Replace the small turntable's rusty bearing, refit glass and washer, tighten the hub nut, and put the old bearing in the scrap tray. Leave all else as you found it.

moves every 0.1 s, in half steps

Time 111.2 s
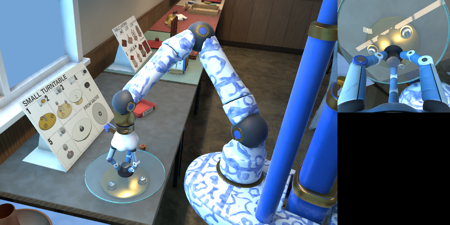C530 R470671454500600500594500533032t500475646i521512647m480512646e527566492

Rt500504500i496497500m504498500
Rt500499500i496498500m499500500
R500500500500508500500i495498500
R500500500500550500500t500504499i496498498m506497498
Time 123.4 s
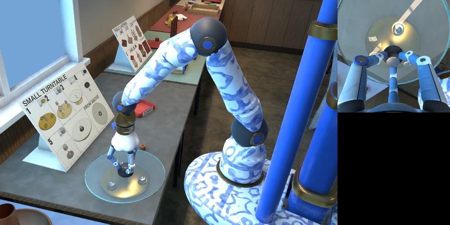C530 R470671454499600500600501500030t500476647i519511646m479510647e525551439

R500500500500492500500t500498500i502501500m499501500
R500500500500450500500t500497500i503502500m498501500
R500500500500406500500t500498500i503502500m497502500
R500500500500386500500t500500499m498502500
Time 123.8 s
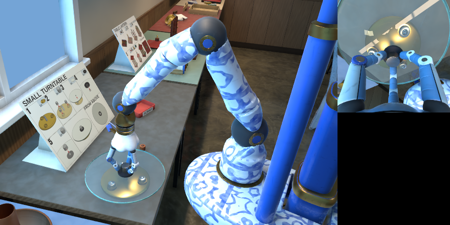C530 R470671454500600500594500535036t500473647i521512646m477512647e525550441

R500500500500380500500t500501500
R500500500499380498500
R500498500499380498500i501500500
R500500500498382501500
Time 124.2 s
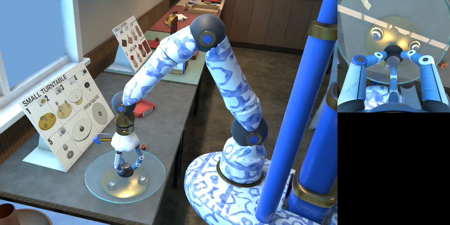C530 R470671454500600500532500595037t500474647i523513646m476513647e525550447

R500500500498382501500e505500535
R500500500498380501500t500499500
R500498500497382499500
R502500499499380498500
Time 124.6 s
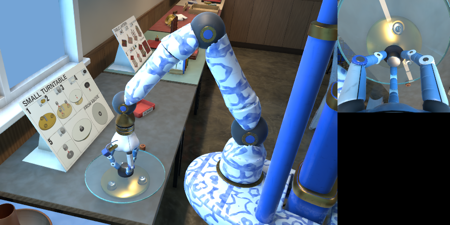C530 R470671454500600500447500585038t500473647i523513647m476513647e526550453

R500500500500380500500
R500500500498382501500
R501500502498382501500
R500500500500380500500
